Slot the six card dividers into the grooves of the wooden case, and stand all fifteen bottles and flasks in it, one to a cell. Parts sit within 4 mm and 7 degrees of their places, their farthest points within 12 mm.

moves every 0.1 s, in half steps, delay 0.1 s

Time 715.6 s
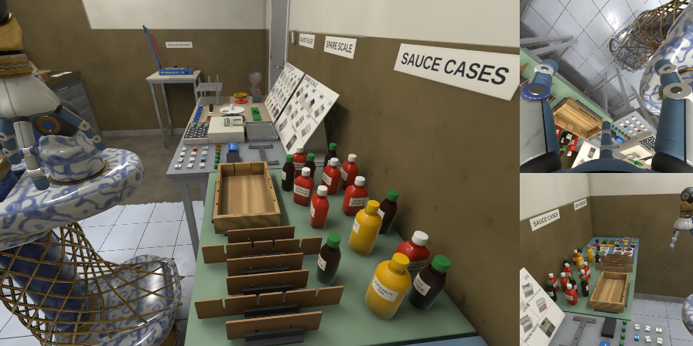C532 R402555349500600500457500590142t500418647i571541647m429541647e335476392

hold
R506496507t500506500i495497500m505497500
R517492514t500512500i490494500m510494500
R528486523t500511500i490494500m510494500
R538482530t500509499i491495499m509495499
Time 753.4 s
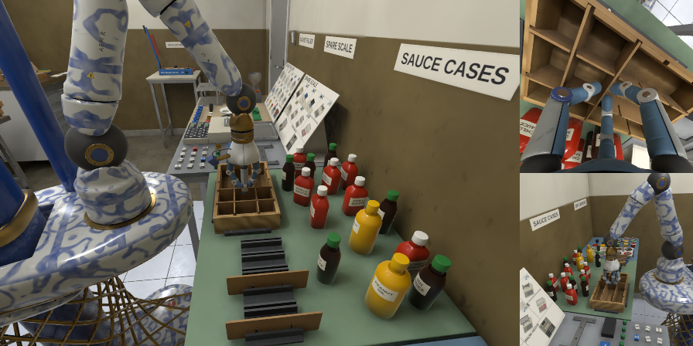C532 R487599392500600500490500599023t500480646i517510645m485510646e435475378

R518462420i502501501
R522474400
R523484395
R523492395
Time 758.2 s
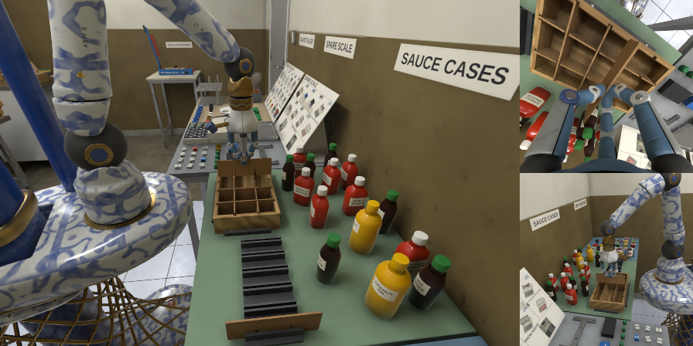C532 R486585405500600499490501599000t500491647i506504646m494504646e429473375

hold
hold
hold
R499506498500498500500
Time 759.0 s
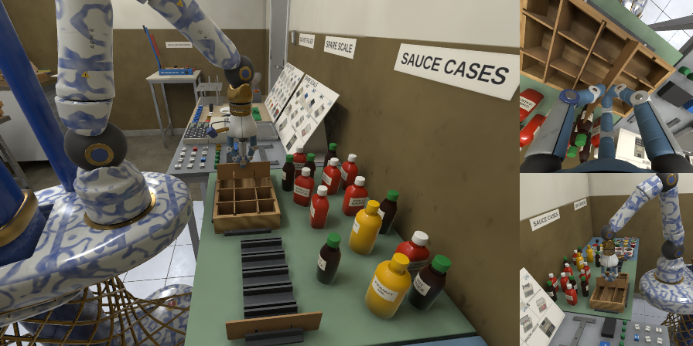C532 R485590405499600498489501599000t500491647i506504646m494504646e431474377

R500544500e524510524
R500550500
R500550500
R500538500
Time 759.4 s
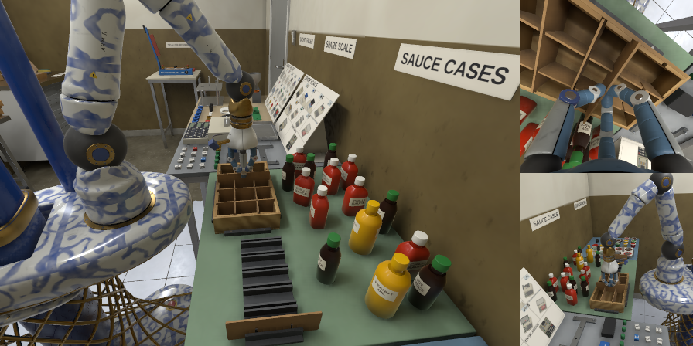C532 R486599405499600498489502599000t500491646i506504646m494504646e437477382

R498524501
R498512501
R502506499
hold
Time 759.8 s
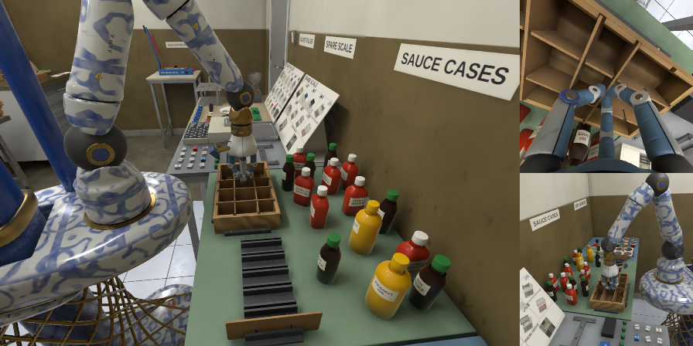C532 R485603405499600498489502599000t500491646i506504646m494504646e439477383

hold
Rt500510495i488492493m511493493
R500502500t500504499i496497498m504497498
Rt500499500i501500500m499500500
Rt500499500i501500500m499500500
Rt500498499i502501499m499501499
R501498498t500498499m498501499
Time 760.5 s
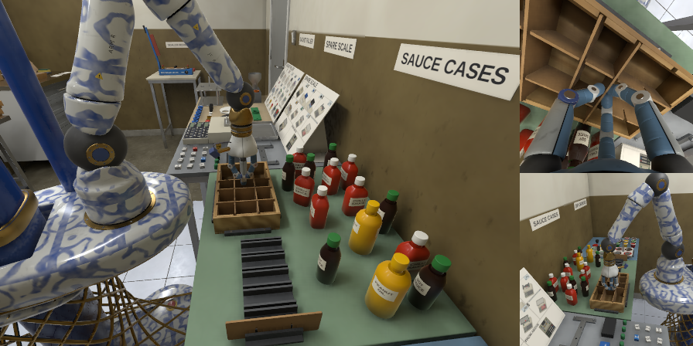C532 R485603405499600498489502599004t500488647i507506646m493505646e439478384

R502478493t500495500i506503500m494503500
R503458482t500489500i512506500m487506500
R509456452t500492500i514506500m486506500
R516466420t500495500i509503500m491503500
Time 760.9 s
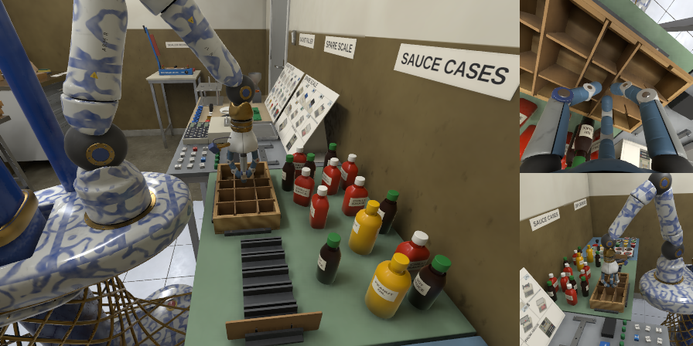C532 R486596401499600498489502599024t500479647i517511646m483510646e435475379

R519478401i503501501m498501501
R519486396
R519490396i498499500
R519492396
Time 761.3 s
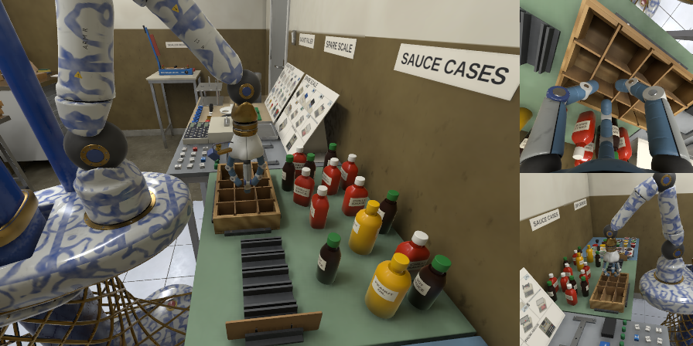C532 R491593377499600499489501599029t500478647i520511647m481511647e433474372

R519494396
R519496394
R521498396499500498500
R521498396
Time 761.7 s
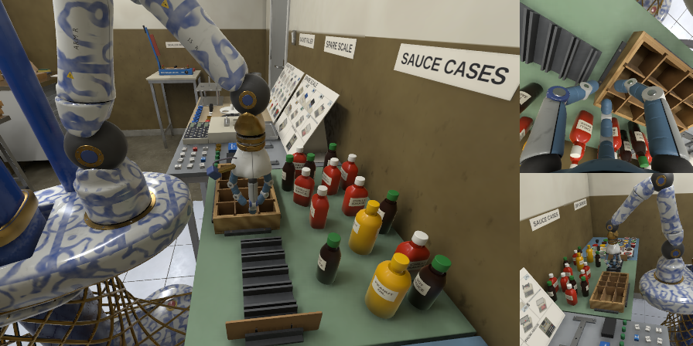C532 R495592357499600500489500599028t500478647i519511646m481511647e435474367

R519498394
R519500396498502501500
R519502396
R519502396
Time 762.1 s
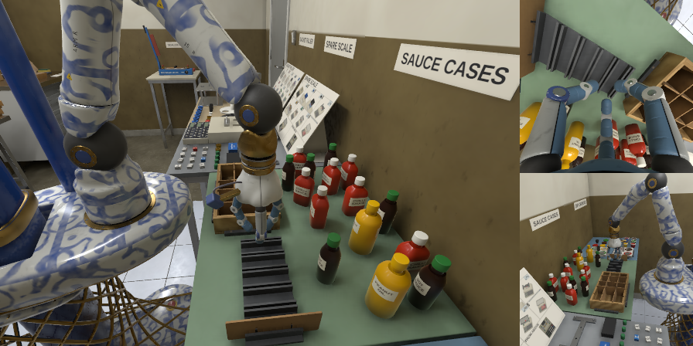C532 R499592335499600500489500599028t500478647i519511646m481511647e443477362

R519502396
R520506398499500498500e545524468
R519512401e546528465
R517516409
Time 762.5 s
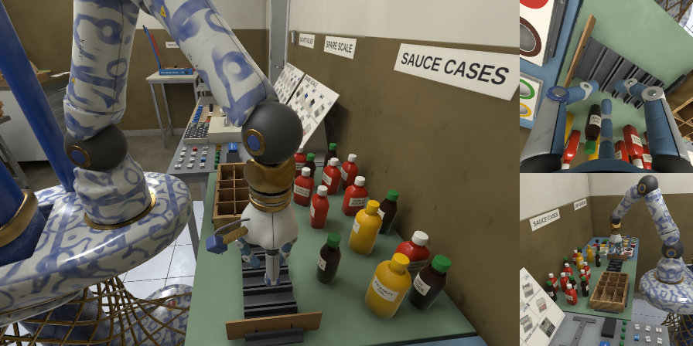C532 R503593313500600501489499599028t500478647i519511646m481511647e453482355

R512518434
R506520458
R503514482
hold
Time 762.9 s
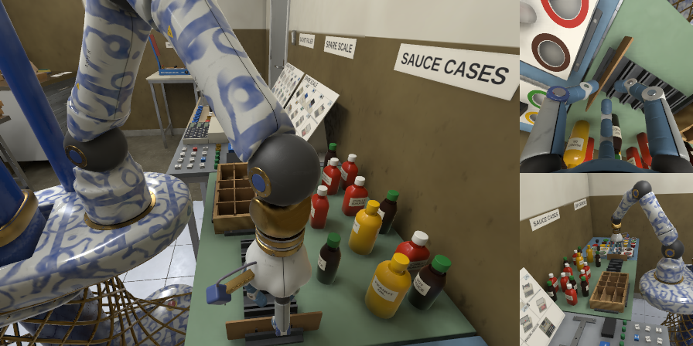C532 R505597303500600500489500599028t500478647i519511646m481511647e458486349

hold
hold
hold
R498512501t500503500i498499500m503498500
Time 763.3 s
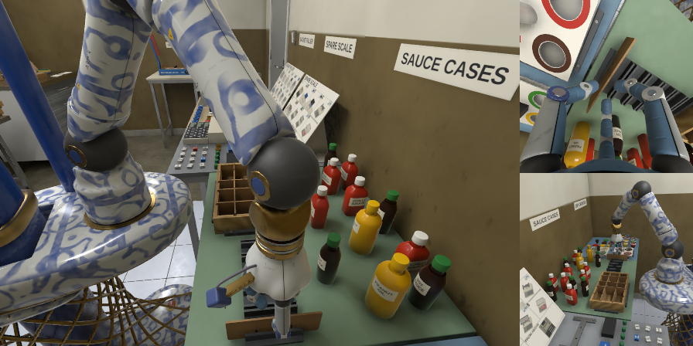C532 R505597303500600500489500599028t500478647i519511646m481511647e458486349

R496524501t500505500i496498500m505497500
R498526501t500505500
R500518500t500505500i496498500m505497500
R500512500t500505500i496498500m505497500
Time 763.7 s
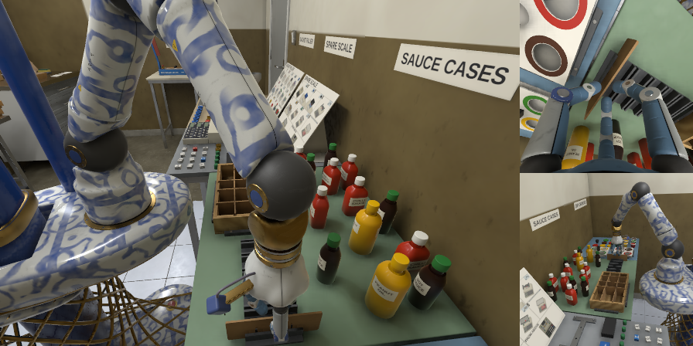C532 R504602303500600500490500599018t500484647i515509646m485509647e460488348

Rt500505500i496498500m505497500
R500502500t500505500i496498500m505497499
Rt500505500i496497500m505497499
Rt500505500i496497500m505497500
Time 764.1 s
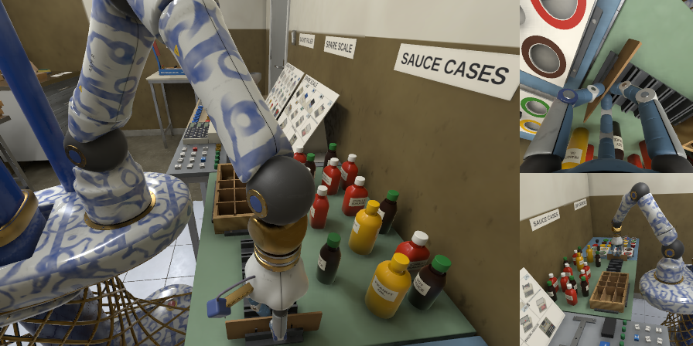C532 R504603303500600500490500599007t500489647i511507647m491506647e460488348

Rt500500499i496497500m500499500
Ri495497499
R500498500i494496499
R499480502t500502499i498499499m503498499
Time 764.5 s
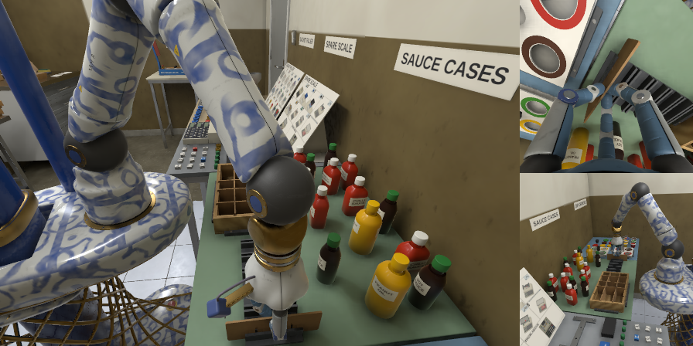C532 R504603303500600500490500599005t500488647i507505647m491505647e460488348

R498460509t500508497i494496496m509495495
R494452542t500513494i489493492m514492491
R487456575t500515492i486490489m516490489
R483464599m514490490
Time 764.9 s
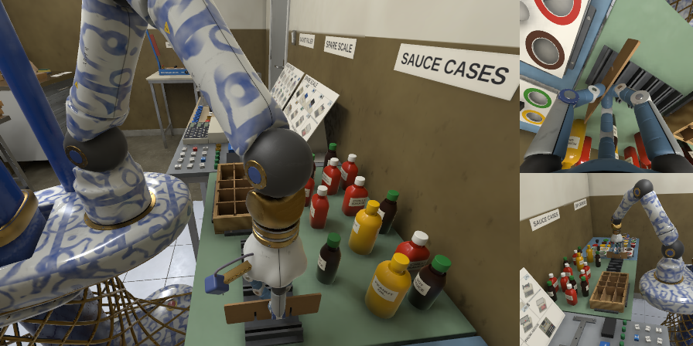C532 R503594312500600500489500599000t500490646i506504646m494505646e453482354

R483474603t500513493
R482478608i487490491
R482482608m513490491
R482484610
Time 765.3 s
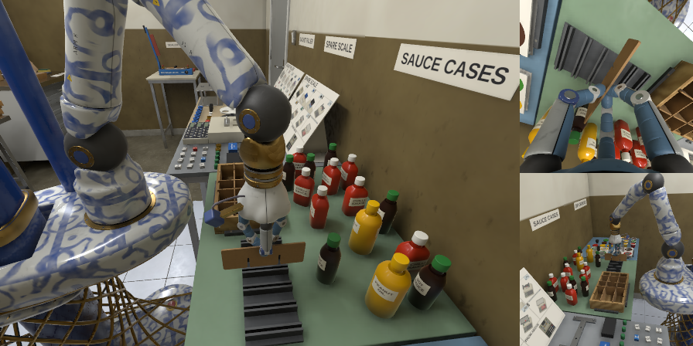C532 R499589334500600499489501599000t500490646i506504646m494504646e441476362

R482486610
R482486610502500501500
R480486610
R482488610
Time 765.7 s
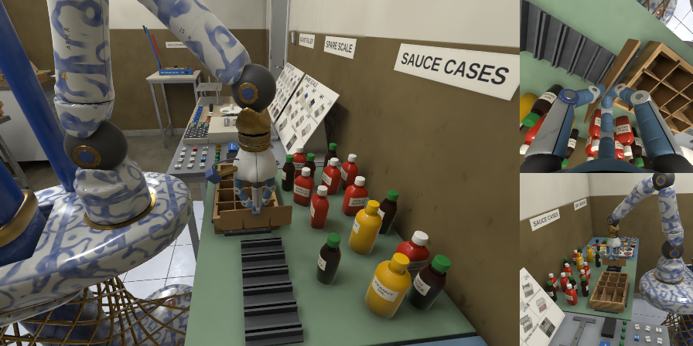C532 R495586357500600499490501599000t500490646i506504646m494504646e431473367

R482488610
R482490610i488489491m512489491
R482490610502500501500
R483492611
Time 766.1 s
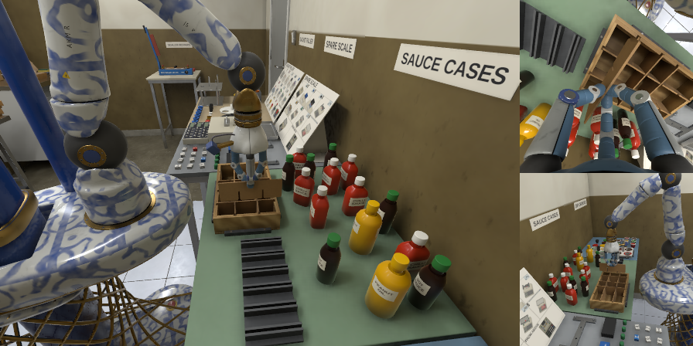C532 R491584380500600499490501599000t500490646i506504646m494504646e427473369

R483494611
R481496612
R480496610
R484500607
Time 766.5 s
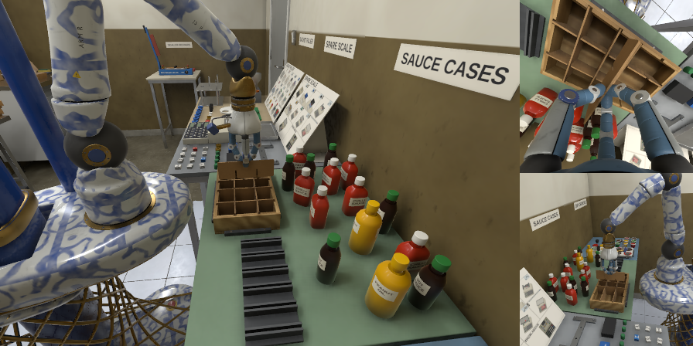C532 R487583404500600499490501599000t500490646i506504646m494504646e428473374

R485508596
R489516574m512488491
R493518548
R496512522
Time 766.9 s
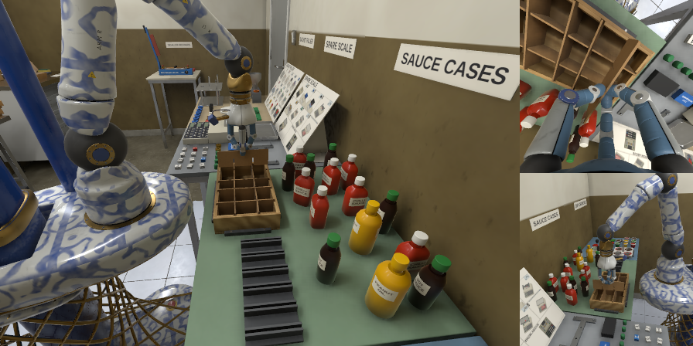C532 R484585420500600499490501599000t500490646i506504646m494504646e432475380

hold
R500500500
hold
hold
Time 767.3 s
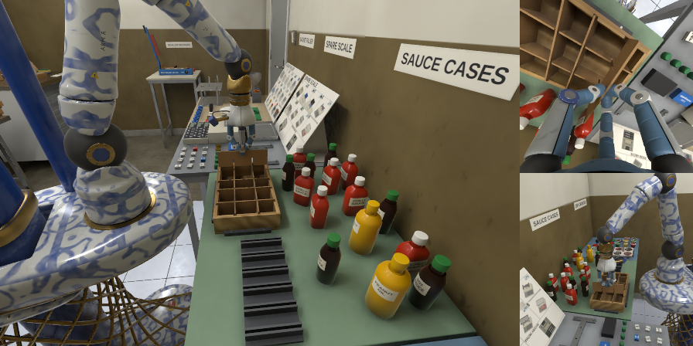C532 R484586421500600500490500599000t500490646i506504646m494504646e432475381

Ri489489491m511488491
R499504498
R499510498498500501500
R499518498
R500522500498500501500
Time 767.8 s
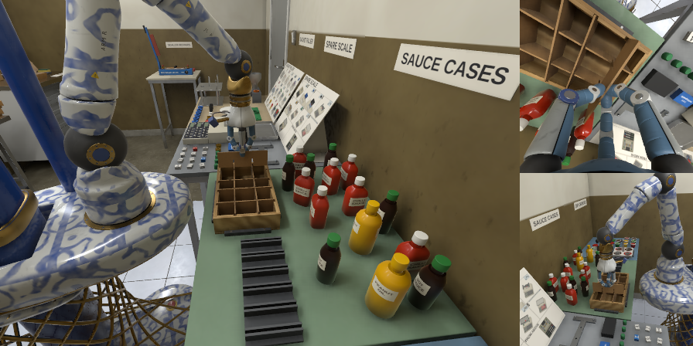C532 R484587420499600499490501599000t500490646i506503646m494504646e433475382

R500530500
R500540500e517510522
R499548498
R500552500t500514492i490489492m510488492
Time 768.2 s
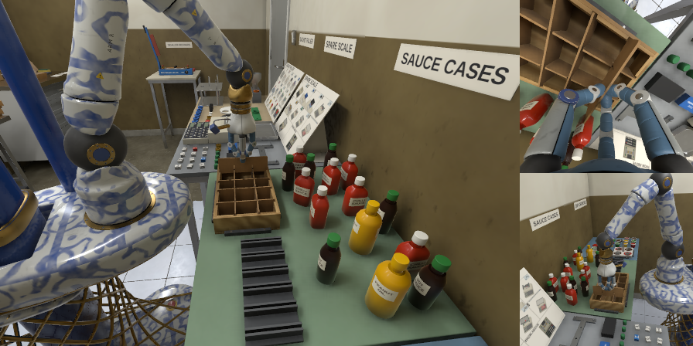C532 R484594420499600498490501599000t500490646i506503646m494503646e437477385

R500546500
R502532499
R502520499
hold
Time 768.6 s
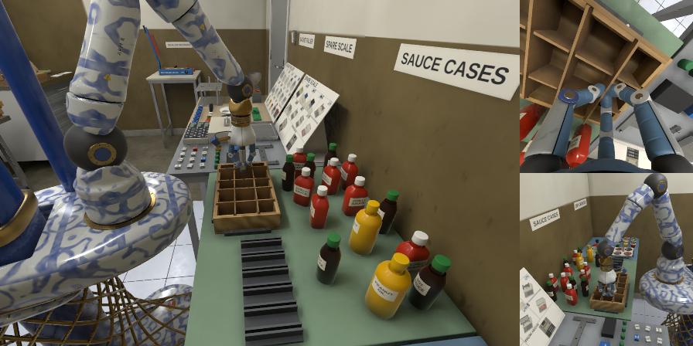C532 R484602420499600498490501599000t500490646i506503646m494503646e441480389

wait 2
Rt500507496i495494496m505494496
R499504498t500500501i499500500m501500500
Rt500499500i501500500m499500500
Rt500499500i502501500m498501500
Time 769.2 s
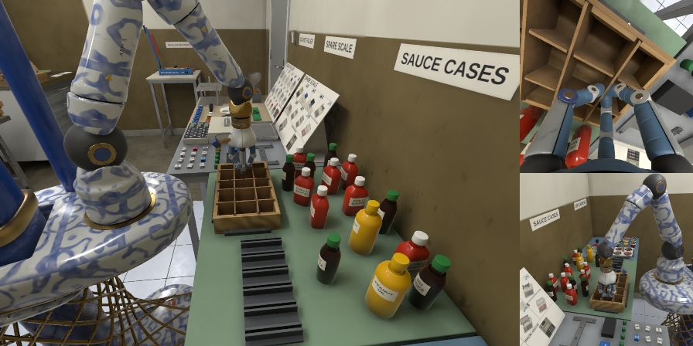C532 R484603420499600499490501599002t500488647i507504646m494504646e441480389

Rt500498499
R502496499t500497500i503501500m497501500
R504478499t500491500i510505500m490505500
R510456497500502500500t500487500i517509500m483509500
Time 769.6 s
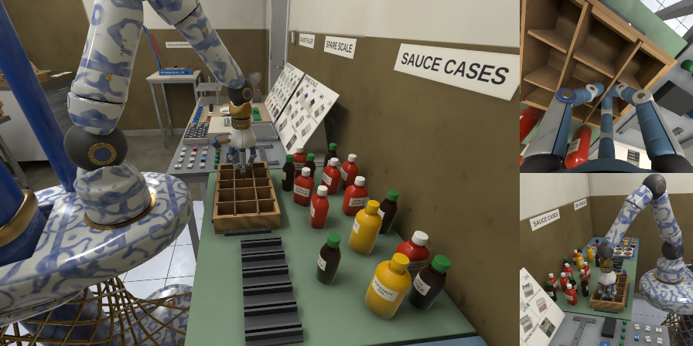C532 R484603420499600498490501599008t500486647i509506646m491506646e440479388

R533442492500508500500t500489500i514508500
R559438489500514500500i508505501m491505501
R577440486500516500500
R581444484500516500500
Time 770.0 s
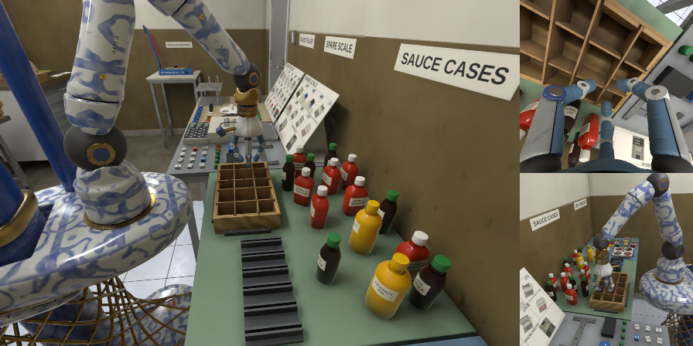C532 R493591419499600499497501600038t500474647i523513646m476514646e440478385

R587448483501518498500
R587454483501520498500
R587466483502520499500
R581482484500518500500
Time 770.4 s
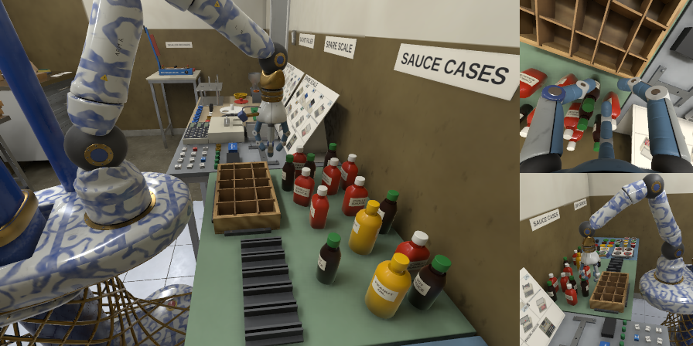C532 R511580415499600500510500599038t500473647i523514647m476514647e447481385

R555506490499512498500
R528522496
R510518497
R504506499
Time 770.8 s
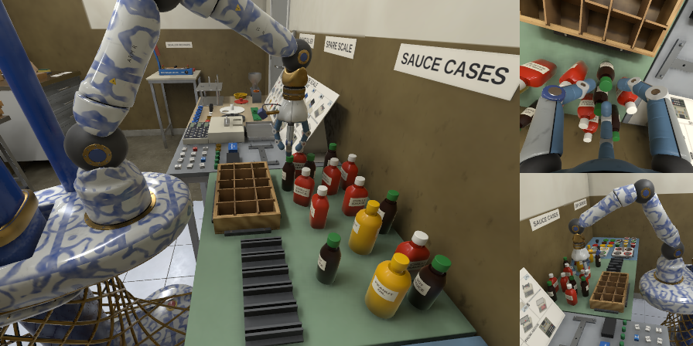C532 R521581413500600500517500598038t500473647i523514647m476514647e453485387

hold
hold
R498514501t500503500i497498500m503498500
R498526501502502499500t500505500i496497500m505497500
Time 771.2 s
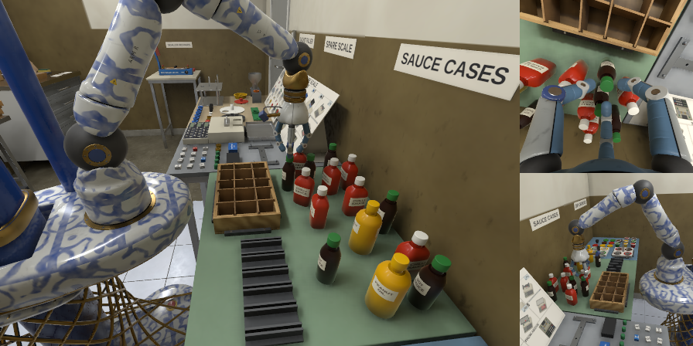C532 R521583413500600500517500599037t500474647i523513647m476514647e453485387

R498528501t500505500i495497500
R500520500t500505500i495497500m505497500
R500512500t500505500i495497500m505497500
R500508500t500505500i495497500m505497500
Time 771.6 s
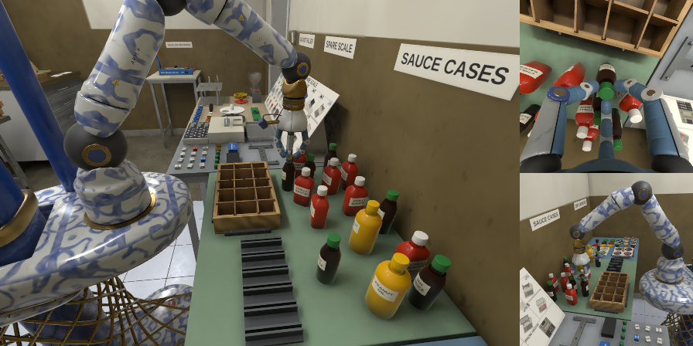C532 R521587413500600501518499598024t500480647i517510647m482510647e454486387

Rt500505500i495497500m505497500
Rt500501499i498499499m502499499
Rt500506497i492496496m507496496
Rt500511495i486492492m513492492
Rt500514493i483490490m517490490
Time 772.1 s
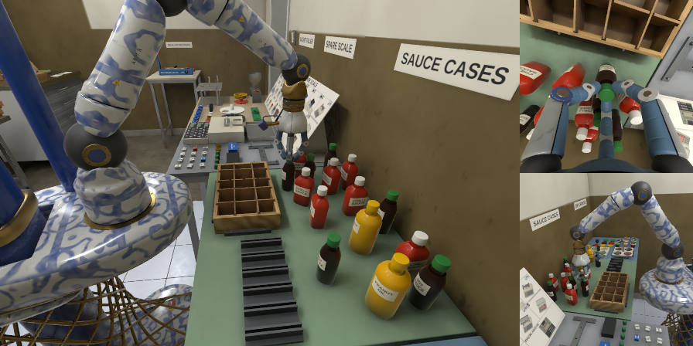C532 R521588413500600501518499598018t500483646i515508646m485509646e455486387

Rt500513494
R500496500
R500490500
R498472501
R492452502
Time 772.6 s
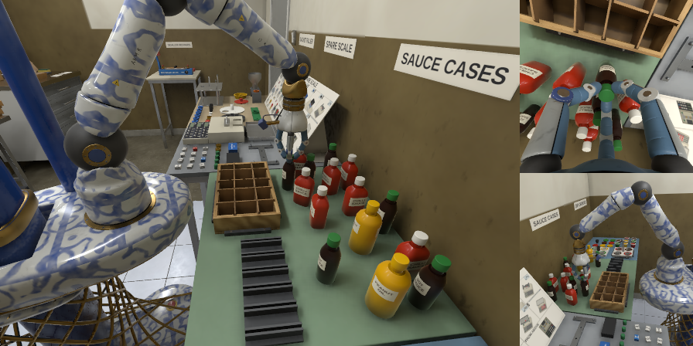C532 R521585414500600501518499598018t500483646i515508646m485509646e454485387

R478430504
R459418508
R435426513
R415446517
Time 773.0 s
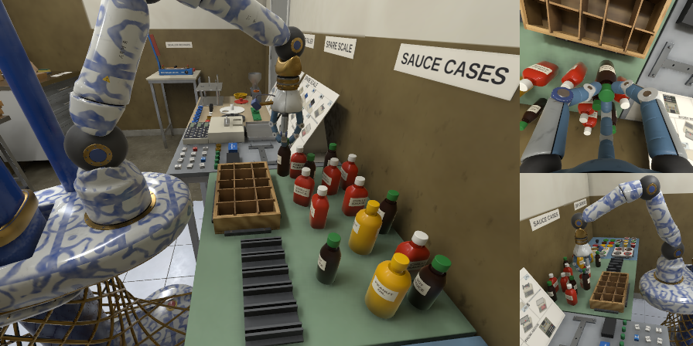C532 R513570415501600501518499598018t500483646i515508646m485509646e443479383

R404468520499498502500
R398482522
R398494522
R398500522
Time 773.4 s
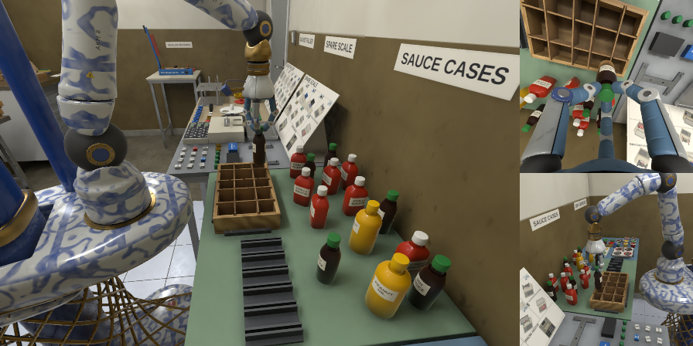C532 R492566420501600500517500598018t500483646i515508646m485509646e428474377

R400506521
R406508520
R429512515
R455514509
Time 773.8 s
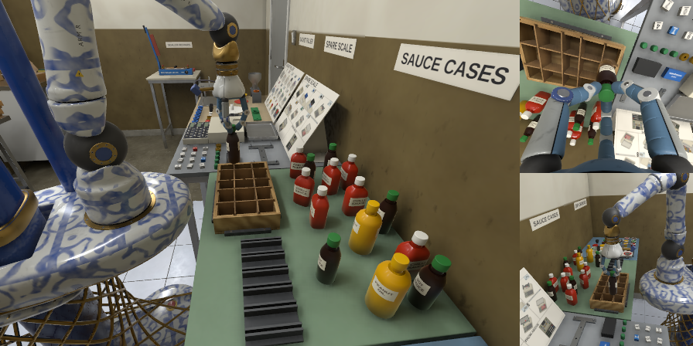C532 R473567423501600500517500598018t500483646i515508646m485509646e419472372

R478510504
hold
R500500500501500502500
hold
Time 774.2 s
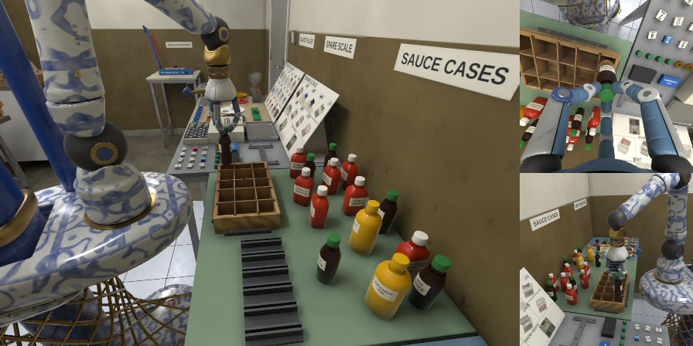C532 R470569424500600500517500599018t500483646i515508646m485509646e418472372

hold
R499506498
R499512498
R500518500
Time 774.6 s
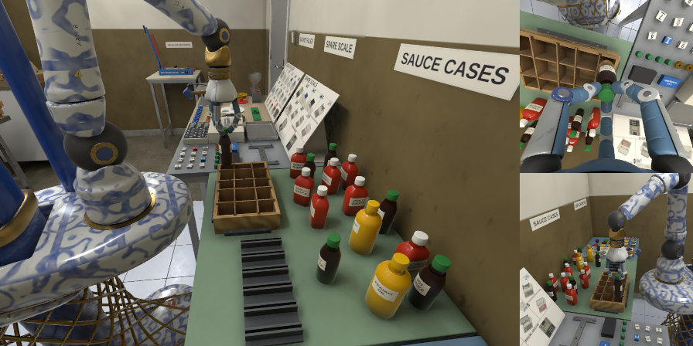C532 R470570424499600500517500599018t500483646i515508646m485509646e419472372

R500524500
R499534498
R499544498
R500548500502500499500
